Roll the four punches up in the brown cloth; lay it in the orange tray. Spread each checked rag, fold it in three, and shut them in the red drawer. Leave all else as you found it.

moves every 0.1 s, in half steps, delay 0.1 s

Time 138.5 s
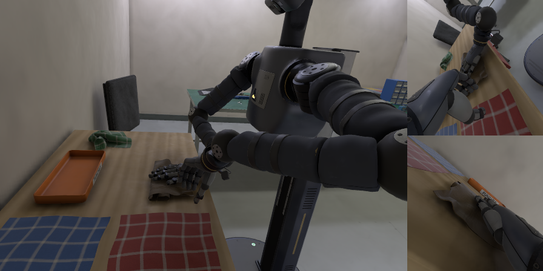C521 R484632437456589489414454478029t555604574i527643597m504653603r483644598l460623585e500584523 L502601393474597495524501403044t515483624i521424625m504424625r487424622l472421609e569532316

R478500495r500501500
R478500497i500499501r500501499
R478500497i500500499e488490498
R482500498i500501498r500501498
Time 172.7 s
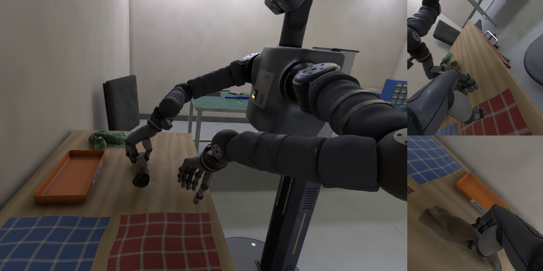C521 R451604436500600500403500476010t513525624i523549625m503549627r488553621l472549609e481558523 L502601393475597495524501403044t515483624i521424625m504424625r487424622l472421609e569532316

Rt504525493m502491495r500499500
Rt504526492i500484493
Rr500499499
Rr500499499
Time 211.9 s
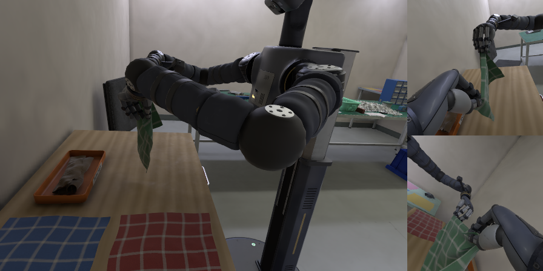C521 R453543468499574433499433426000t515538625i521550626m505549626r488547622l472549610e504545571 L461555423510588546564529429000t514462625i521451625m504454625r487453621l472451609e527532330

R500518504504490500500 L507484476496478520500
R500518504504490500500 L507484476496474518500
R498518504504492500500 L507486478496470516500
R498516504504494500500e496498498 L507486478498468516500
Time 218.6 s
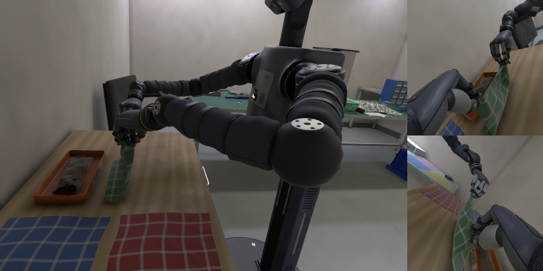C521 R442585461504586450508450414000t514537625i521550626m505553628r487548622l472549610e495557555 L454574412476592532577538449000t514462625i521451625m504454625r487453621l472451609e537535324

R536524509506502500500 L542530505498500496500
R536524509 L542530505498500496500
R536526509504500500500e517496522 L542532505498500496500
R536526507506500500500 L542534505498500496500
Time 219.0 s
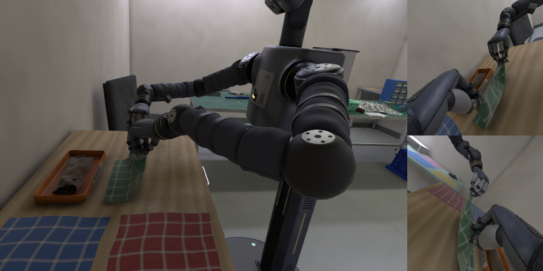C521 R450590463504588453508452412000t514537625i521550626m505553628r487548622l472549610e499558560 L463581413478593531578536449000t514462625i521450625m504454625r487453621l472451609e542538323

R536526507508500500500 L540534505498500494500
R536528507508500500500 L540534505
R534526507506502500500 L538534505496500496500
R532524507506502500500 L538534503496500496500
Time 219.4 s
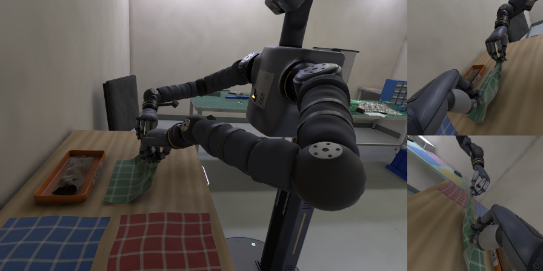C521 R457596464504590457509457410000t514537625i521550626m505553628r487548622l472549610e502557563 L472588414480593530579533448000t514462625i521450625m504454625r487453621l472451609e546542322

R532524507506500500500 L536532503498500496500
R530524507506500500500 L536532503498500496500
R530524505508500500500 L534532505496500496500
R530524505508500500500 L534532505496500496500
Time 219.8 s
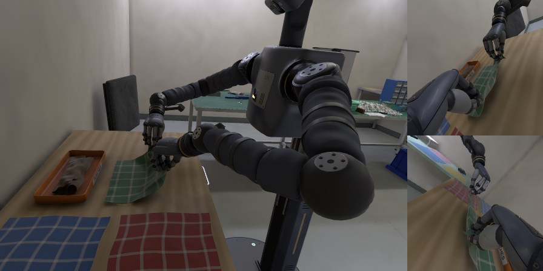C521 R463601465504592460509460409000t514537625i521550626m505553628r487548622l472549610e505557566 L479594415482594528580531448000t514462625i521450625m504454625r487453621l472451609e550545322

R530522507508502500500 L534532505494500496500
R528522507508502502500 L534534503494498498500
R528520507508500502500 L532532505494498498500e510514502
R528520505508500500500 L532530503494498498500e508512502
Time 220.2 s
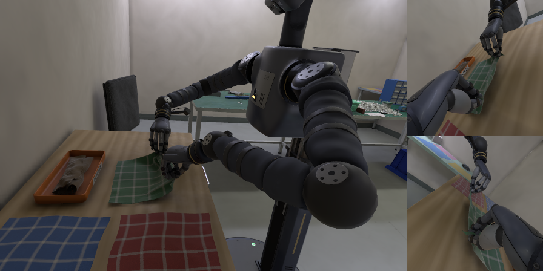C521 R469606466503594466509466406000t514537625i521550626m505553628r487548622l472549610e508557568 L486601417483595525580528447000t514461625i521450625m504454625r487453621l472451609e552549322

R524520505508500500500 L530530503494500498500
R524518505508500500500 L528530503494500498500
R524514505506502500500e504488508 L526524505494498500500
R522512505506502500500 L526522503494498500500
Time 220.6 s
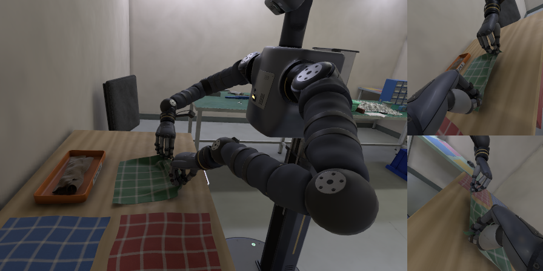C521 R475610466503596472509471405000t514537625i521550626m505553628r487548622l472549610e509557569 L493607418483597520581525447000t514461625i521450625m504454625r487453621l472451609e554552323

R520510504506500500500 L524520503494500498500
R518510504506500500500 L524520503
R518510504 L522520503496498500500
R518508504504502500500 L522518501494498500500
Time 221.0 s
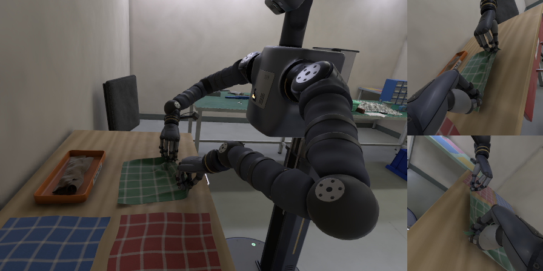C521 R479613467503597475509475404000t514537625i521550626m505553628r487548622l472549610e509555570 L497611418483597517581523446000t514461625i521450625m504454625r487453621l472451609e556555324

R518508504506502502500 L520514500494498500500
R516506504 L520514502
R514504504504500500500 L518514502494500498500
R512504504 L516512500494500500500
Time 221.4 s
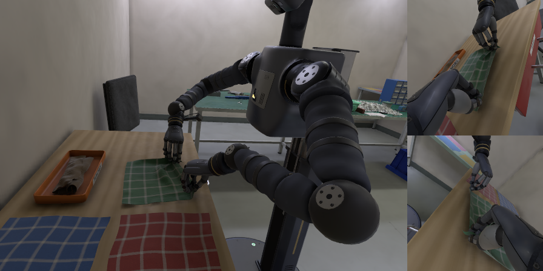C521 R483615468502598478509478403000t514537625i521550625m505553628r487548622l472549610e510555571 L501614419482598514582522447000t514462625i521450625m504454625r487453621l472451609e558558325

R508502502502500500500 L510508498
R504500502
L502504498
L502504498
Rr500500499 Lm501503498
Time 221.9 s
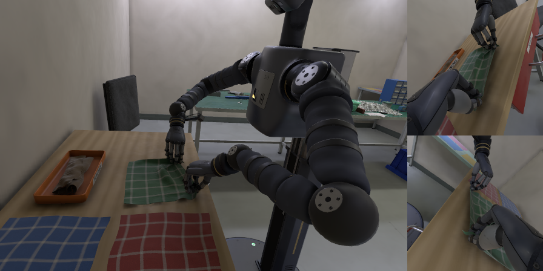C521 R484615468502598479509479403000t514537625i521550625m505553628r487548622l472549610e510555571 L503615419482598512582522446000t514462625i521450625m504454625r487453621l472451609e559559325

R500500504t502507497i500501500m499500498r499508501l499507501 Lt501492496i500501499m500495500r499493502l498493501
Rt501488500i500519502m499513499r499522502l497522502 L504504498t501509500i500485502m500479503r499482502l497483502
R500500504t501475500i500530501m499528498r500531500l499530501 L504504496498500498500t500522500i500477501m500469502r500473501l500471500
R502498502t500472500i499529499m500526499r500523499l502528499 L504502498t500524500i499473499m500475500r501475500
R504498504t500482500m500516499r502511498 L502500498t500516500m500487498r501486499
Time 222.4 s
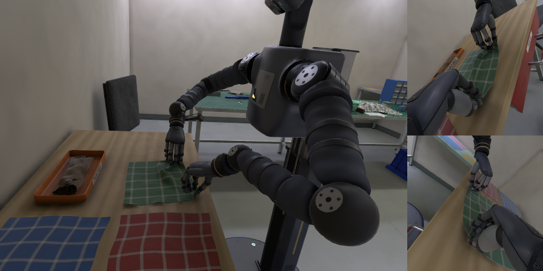C521 R484616469502598479509479403022t515528625i522565627m504565627r486567624l469568612e510555571 L503615419482598511582521446015t515468625i521440628m504436627r486437623l470435611e559559325

R502500506t500493499m500507499r501507499l502508498 L502500498i500491498r501494499l501494499
R502500506 L502500498
R502500506 L502498498500498498500
R502500508r500502500 L500498496
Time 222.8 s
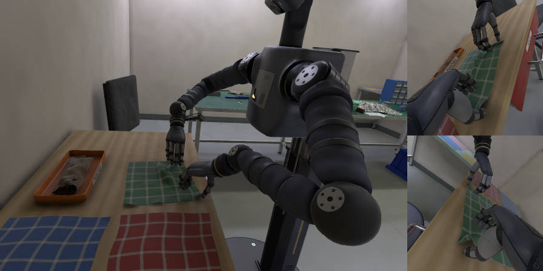C521 R484616469502598479509479403057t515511624i521583625m504582626r488580622l473585610e511554572 L504615418483598511582521446046t515484625i521422625m504423625r487422622l472421609e559559325

R502500510 L500498496
R502500510 L500500496498500500500
R502498510 L500498494498502498500
R502498512502502500500 L500498492
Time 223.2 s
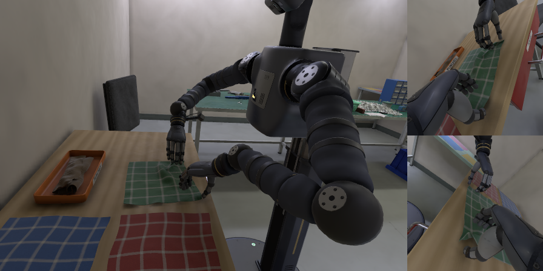C521 R485616472502598479509479403058t515510624i521583625m504583625r488583622l473585609e512553573 L504615418483598510582520447047t515484625i521422625m504423625r488422622l472420609e559558325

R504498514 L500496490498500496500
R506494516502504500500 L498494486496500494500
R506492520504506500500 L496492482494500492500
R505490522506508500500 L495490478494500492500
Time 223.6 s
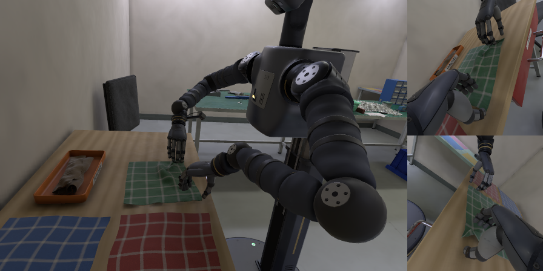C521 R486615475501598480507480402058t515510624i521583625m504583625r488583622l473585609e514551576 L504614415487599509583516446047t515484625i521422625m504423625r488422622l472420609e559555323

R503490524506508500500 L495488478494500492500
R501488526506508500500 L493486476494500492500
R499488526506510500500 L493486476496500494500
R495486524506512500500 L489488476496498496500
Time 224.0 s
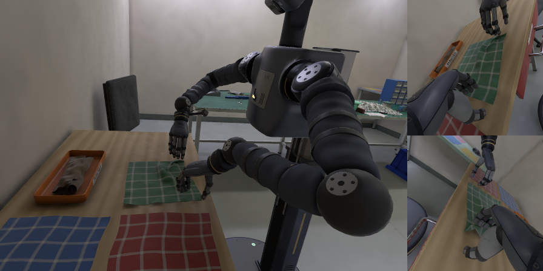C521 R486613480500599485501485401058t515510624i521583625m504583625r488583622l473585609e518547579 L503611410493600504583508445047t515484625i521422625m504423625r488422622l472420609e558550322

R491486524506514500500 L487488474498496496500
R485484524506518498500 L481486474498494496500
R479484525506522498500 L475484471498492496500
R473482527506526500500 L471482469498490496500
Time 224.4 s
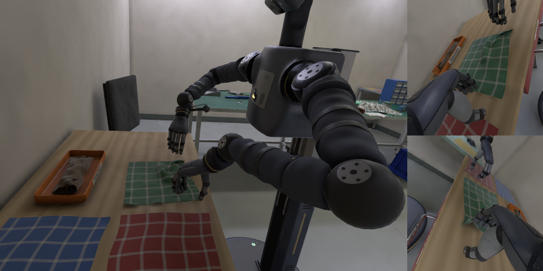C521 R484610486499599489490489401058t515510624i521583625m504583625r488583622l473585609e521542582 L500609404496600502585505447047t515484625i521422625m504423625r488422622l472420609e559546320

R469480525508528500500 L467482467498490496500
R465480525508530498500 L463482467498488496500
R461478527508532496500 L459480465498484498500e490480496
R457478529508536496500 L457480463498484498500e490482498
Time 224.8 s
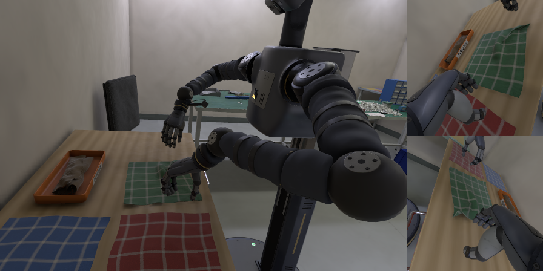C521 R478605492498600495470495405058t515510624i521583625m504583625r488583622l473585609e523538584 L493605397499600501589501454047t515484625i521422625m504423625r488422622l472420609e558542319

R457478527506534498500 L459480465498486498500
R476486515504522498500 L475488477498490500500
R492494506
hold
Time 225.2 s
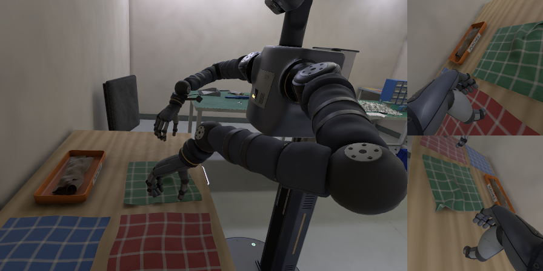C521 R470601497500600500450499414058t515510624i521583625m504583625r488583622l473585609e523536584 L485601391500600500593500463047t515484625i521422625m504423625r488422622l472420609e556540319

hold
R509504466500496500500t500505500i500496500m500496500r500496500l500496500
R516508434500492500500t500513500i500488500m500488500r500488500l500488500
R518510426500490500500i500488500m500488500r500488500
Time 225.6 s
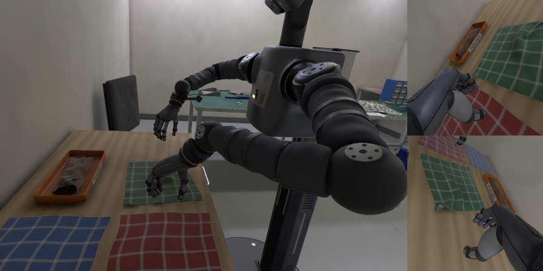C521 R471601495500600500449500414057t515511624i521582625m504583625r488583622l473585609e521538583 L485601390500600499593500464047t515484625i521422625m504423625r488422622l472420609e556540319

R520510430500492500500t500511500i500488500m500488500r500488500l500489500
R522512437500492500500t500509500i500488500m500488500r500488500l500489500e461534467
R523514443500492500500t500509500i500495500m500495500r500494500l500495500
R525518447500494500500t500504500i500495500m500494500r500494500l500495500
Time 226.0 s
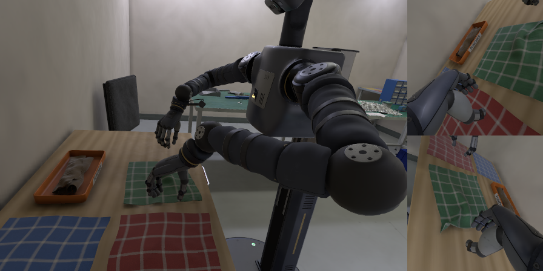C521 R475604479500600500455500411027t515525624i521567626m504568626r488567622l473570609e512547576 L485601390500600499593500464047t515484625i521422625m504423625r488422622l472420609e556540319

R527522449500494500500t500503500i500497500l500497500
R531524451500494500500t500500499i500498500m500499500
R531526455500494500500t500506499i500496499m500498499
R527528467t500501500i500499500
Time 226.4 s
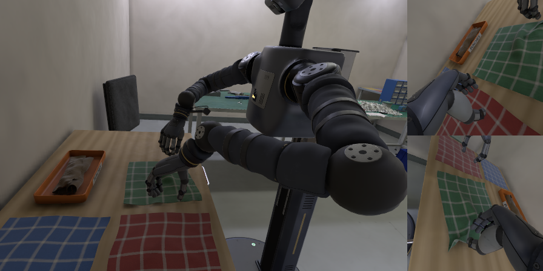C521 R480608469500600500459500409017t515530624i521562626m504562626r488562622l473565609e507556568 L485601390500600499593500464047t515484625i521422625m504423625r488422622l472420609e556540319

R519528478t500505499i500496499m500497499
R508526488t501509497i500495498m500497499
R504524498500498500500t500499501i501501501m500501501
R502518500i501503501
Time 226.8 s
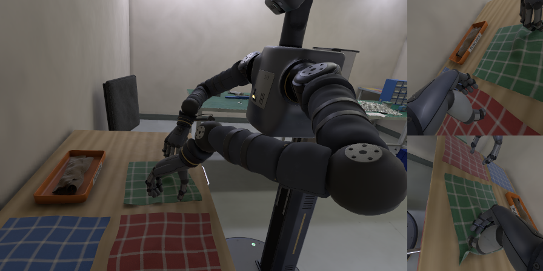C521 R485614462500600501461501408008t516536623i520558624m504560624r488562622l473564609e506562564 L485601390500600499593500464047t515484625i521422625m504423625r488422622l472420609e556540319

R500514500t499494502i500504501
R498512500
R500508500
hold
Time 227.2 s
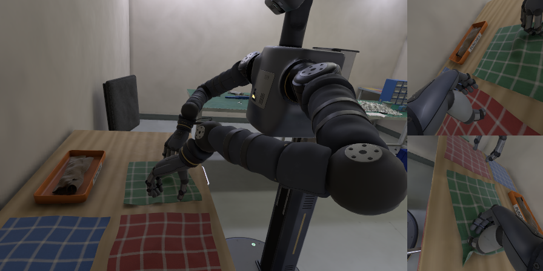C521 R485618462500600501462501408014t515533624i521561625m504562626r488562622l473564609e507563564 L485601390500600499593500464047t515484625i521422625m504423625r488422622l472420609e556540319

hold
hold
R506502506t500491500i500509500m501510499r500509500l500508500
R510502510t500480500i500517500m501516499r500516500l500513501
R512502512t500468499i500524500m501525499r500521500l498523500
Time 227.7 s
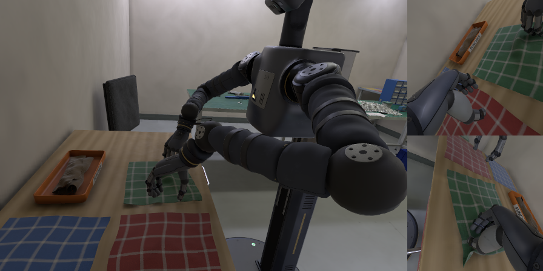C521 R485618463500600500462500408016t515532624i521563625m504563625r488563622l473565609e507563564 L485601390500600499593500464047t515484625i521422625m504423625r488422622l472420609e556540319

R514502512t501460497i500532499m500522501r500524500l499524497
R514502512t501465495i500529498m500518501r500518500l500517496
R512502510m499510500r500511499
R510502510500500500500t500503501i500501500m500508500l501503499
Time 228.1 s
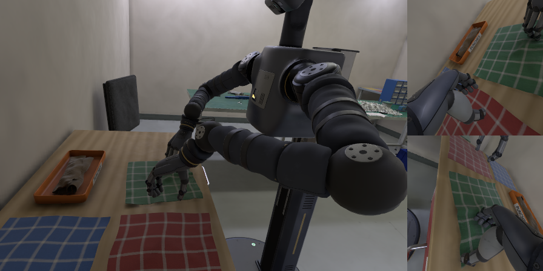C521 R488618465500600500462500408087t516491622i521597625m504589625r488590622l471593608e509562566 L485601390500600499593500464047t515484625i521422625m504423625r488422622l472420609e556540319

R510502510t501513504i500493502m500505500
R510502508t499514504i500492502r500501500
R510502508i500495501
R508502510m500499500
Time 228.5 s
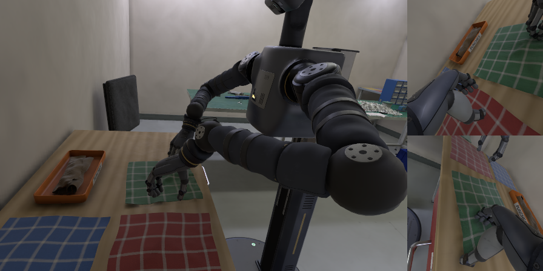C521 R490618467500600500461500408089t516494623i521598625m504597625r488594622l472596607e511561568 L485601390500600499593500464047t515484625i521422625m504423625r488422622l472420609e556540319

R506502510t500502500i501500500m500500501r500497500l500498501
R506500508t500507501i500498501m500497501r500496500l500497501
R506500508t500513501i500495501m500495501
R506502508t500514501i500493501m500493500
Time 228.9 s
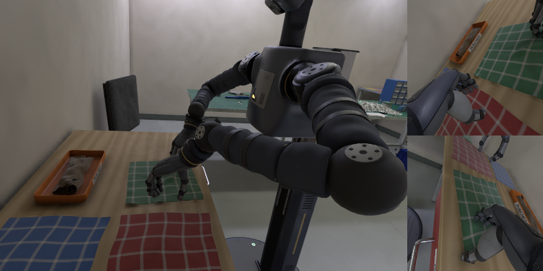C521 R491618469500600500462500408082t515500625i521595626m504599625r488593622l472594607e513560570 L485601390500600499593500464047t515484625i521422625m504423625r488422622l472420609e556540319

R506502508
R506502508t500504500i500496500m500496500r500498500l500498501
R504502508t501500499i500499499r500497500l500497501
R504502508t501497499m500498500r500496500l500496501
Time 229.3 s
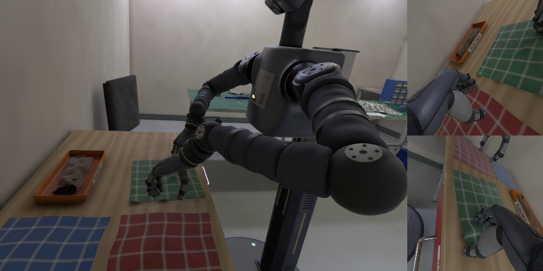C521 R493618470500600500462500408063t514513626i521589627m504593625r488591622l472592608e514559571 L485601390500600499593500464047t515484625i521422625m504423625r488422622l472420609e556540319

R506502506i500499499m500496500r500495500l500495501
R504502506i500498500r500495500l500496500
R504502508m500496500r500496500l500497500
R502502508r500497500l500498500
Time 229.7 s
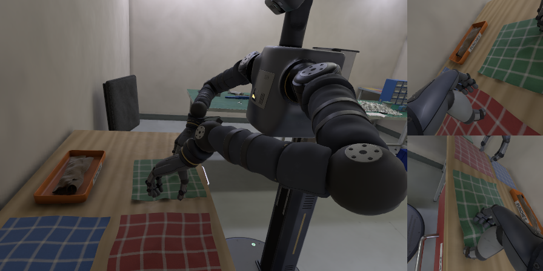C521 R493618472500600500462500408064t515510625i521587625m504591625r488585622l473586609e515558573 L485601390500600499593500464047t515484625i521422625m504423625r488422622l472420609e556540319

R502502506t500499500
hold
hold
hold
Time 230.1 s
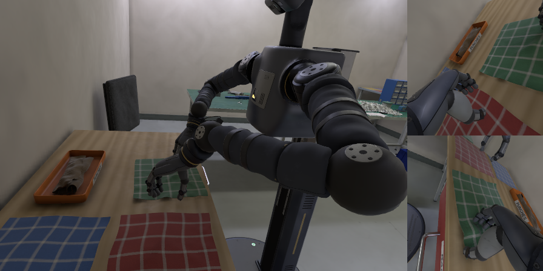C521 R494618473500600500462500408064t515509625i521587626m503590625r488582622l473584609e516557574 L485601390500600499593500464047t515484625i521422625m504423625r488422622l472420609e556540319

R500492500t500499500
R500482500
R498476500
R498476500t500490500i500508500m500506500r500512500l500509499
R498476502500502500500
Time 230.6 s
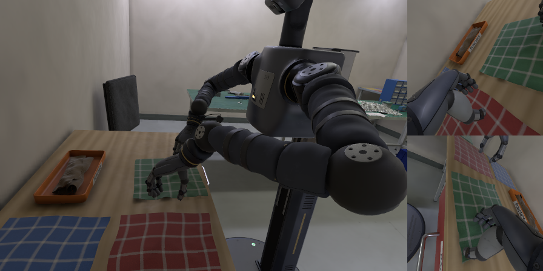C521 R494615473500600500461500408064t515509625i521586626m504588625r488582622l473584609e516556574 L485601390500600499593500464047t515484625i521422625m504423625r488422622l472420609e556540319

R494478508500504500500
R486478516500508500500l500502499
R477478521500512500500r500501500l500502499
R469480531500518500500l500503499
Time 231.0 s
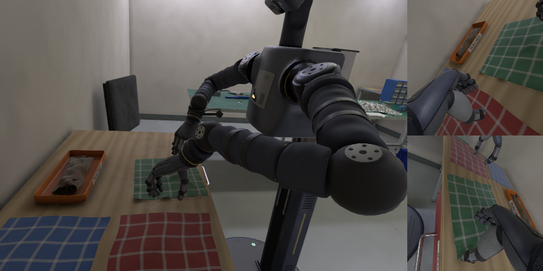C521 R492610475500600500458500409080t515499625i521594626m503594625r488594622l473593608e516553576 L485601390500600499593500464047t515484625i521422625m504423625r488422622l472420609e556540319

R461482539500522500500
R453482547500526500500
R449482551500528500500
R445482557500532500500
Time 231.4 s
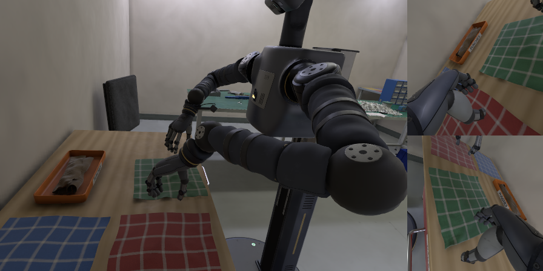C521 R484606483500600500444500417080t515499625i521594626m503594625r488595622l473596607e519546580 L485601390500600499593500464047t515484625i521422625m504423625r488422622l472420609e556540319

R445484557500532500500
R463490537500520500500
hold
hold
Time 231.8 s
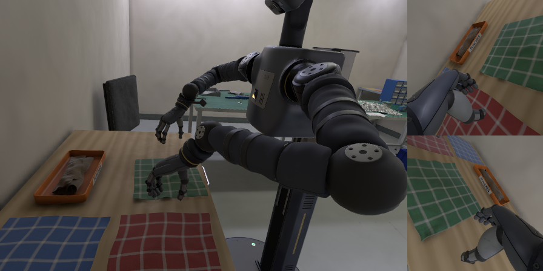C521 R473603494500600500429500430080t515499625i521594626m503594625r488595622l473596607e523540583 L485601390500600499593500464047t515484625i521422625m504423625r488422622l472420609e556540319

hold
hold
hold
B492500500
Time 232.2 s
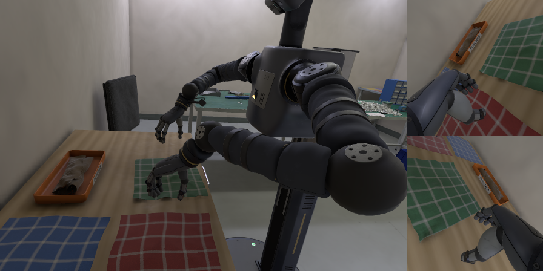C521 R473603494500600500428500430080t515499625i521594626m503594625r488595622l473596607e523540583 L485601390500600499593500464047t515484625i521422625m504423625r488422622l472420609e556540319

B479500500
B465500500
B453500500
B445500500
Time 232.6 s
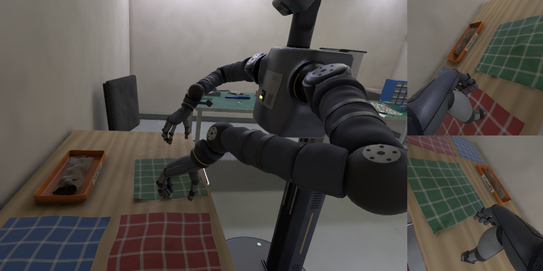C521 R483603495501600500429501430080t515499625i521594626m503594625r488595622l473596607e531540585 L495601392500600499593500464047t515484625i521422625m504423625r488422622l472420609e565540320

B441500501
B442500501
L498500500 B448500501
B457500500
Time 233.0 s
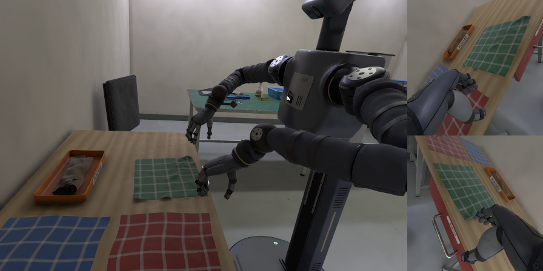C521 R509603500500600500429500430080t515499625i521594626m503594625r488595622l473596607e555540589 L521601396500600499593500464047t515484625i521422625m504423625r488422622l472420609e589540324

B468500500
B483500500
hold
hold
